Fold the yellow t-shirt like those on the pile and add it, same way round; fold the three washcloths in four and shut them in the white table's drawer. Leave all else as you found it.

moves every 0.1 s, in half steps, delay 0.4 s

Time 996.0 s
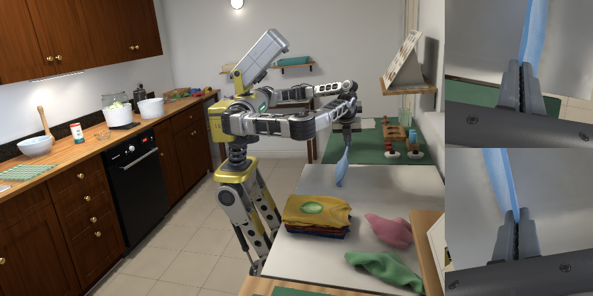C518 R616628592514593535593499464003e555580525 L635626641481585451407501537002e594589718

R521524493 L523526492501500497500
R519522493499502498500 L519524493501498496500
R516522492499500498500 L517522494e504502492
R514520493499500498500 L515520495499500498500
R515518495499500498500 L515518495
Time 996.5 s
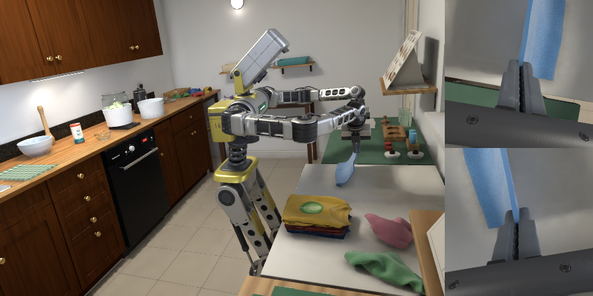C518 R624635589515593534593498464003e557584528 L643634638481585450407501537002e598592712

R513516495499500498500 L513516495499500498500
R511514496 L511514496
R509512497 L509514497
R508512497499500498500 L508512497
L506508498
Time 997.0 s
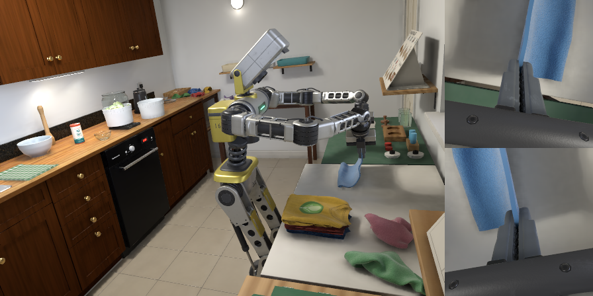C518 R628641587517593534593496463003e558588530 L648640636484585450407504537002e600594708

L502502499
hold
hold
hold
hold
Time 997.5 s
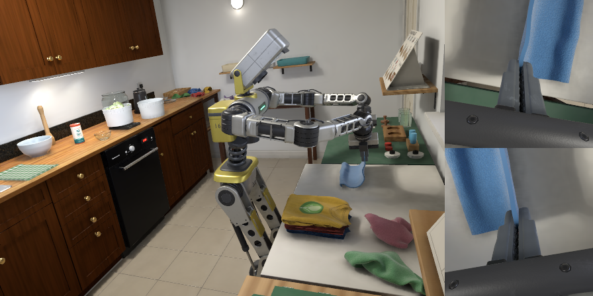C518 R631644587518593533593495463003e559589531 L650643635484585449407505537002e601595706

hold
L498500501
hold
L500500500500500500500
hold
R500498500
R504494499 L502494499
R508488497501500502500 L506488498
R511482496 L511482496
R511478496501500502500 L513480495
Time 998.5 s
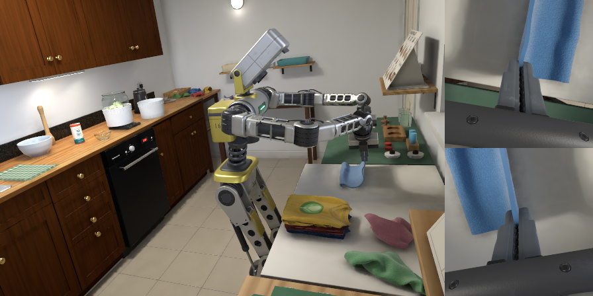C518 R631644586518593533593495463003e558589531 L650643635484585449407505537002e600595706

R511474496 L512474498501500502500
R509470495501500502500 L509468497
R505466496501500504500e506476506 L506466498501500502500
R502466499501500504500 L502466499501500504500
R500470500501500504500 L501470502502500506500
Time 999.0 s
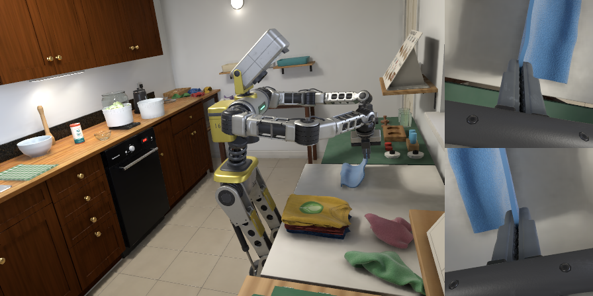C518 R633641586518593534593496463003e560588533 L652640635484585449407505537002e602594704

R500474500501500504500 L500474500
R500480500501500504500 L500480500
R500484500501500504500 L500484500501500502500
hold
L500498500
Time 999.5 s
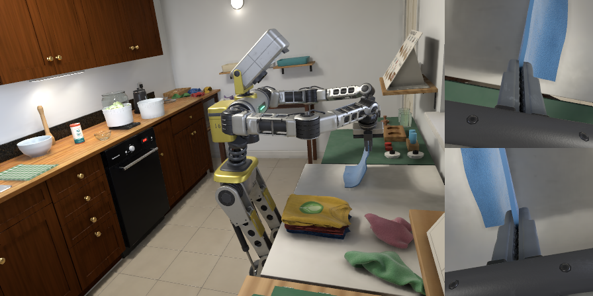C518 R634632585515593534593498463003e561583534 L653631634482585450407502537002e603591702

R500500500
hold
hold
hold
hold
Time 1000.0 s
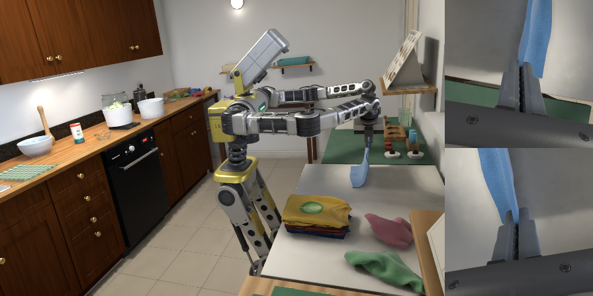C518 R634629585514593535593501463003e561581535 L653627634481585450407501537002e604589701

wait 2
R503504497 L504504499
R507508495499498498500 L508508497
R509510495 L509512495
R509512495 L509512497
R511512494497500499500 L509514495501498497500
R511514494 L509514495
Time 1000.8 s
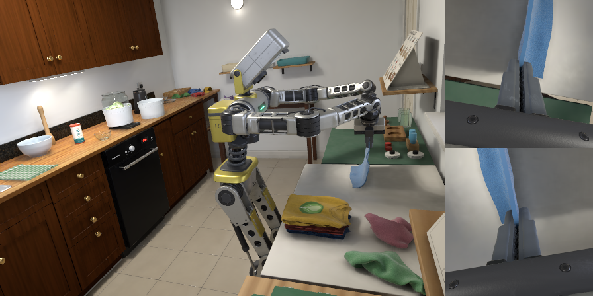C518 R635629585514593535593500463003e562581535 L654628634481585450407501537002e604589701

R511516494499500498500 L509516495499500498500
R511518494499498498500 L511518496499500498500
R512520491499498496500 L511520494499498498500
R512522493 L511524494499498496500e502502495
R512524491499500496500 L509526495
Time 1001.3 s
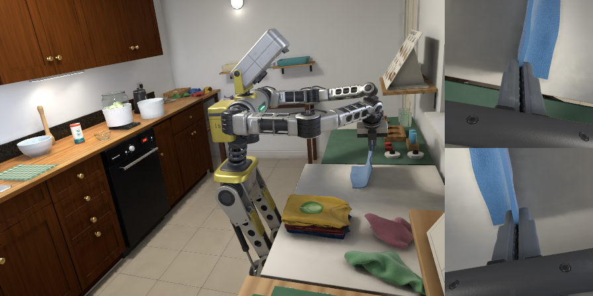C518 R637633583515593534593498464003e562583537 L656632632482585450407502536002e605591698

R511526494498498494500 L509526497498498494500
R510530492497498491500 L507532495497498492500
R510532492496498489500 L507534495498498490500
R508534493496498489500 L505536496498498488500
R504536494496498489500 L503536497495498487500
